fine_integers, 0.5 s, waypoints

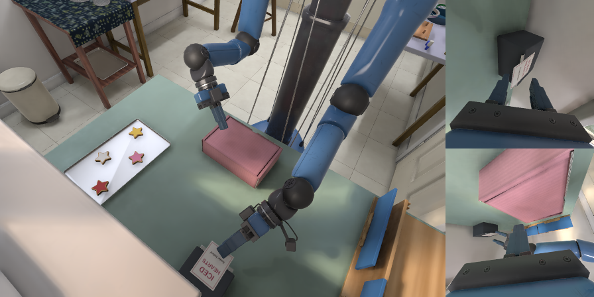R 488 -94 143, 35 68 -65, -89 45 0, 0. L 787 102 96, 79 -39 -47, 50 -3 87, 44. Base. Camera 915 133 722, -50 -26 -83, -52 85 5
48849,-9395,14280,-12240,19961,5676,0,78718,10174,9586,16727,12845,5581,4420,0,0,0

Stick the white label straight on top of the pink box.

48820,-9382,14294,-12242,19958,5677,0,79586,9736,9125,16736,12852,5590,0,12,-9,-1
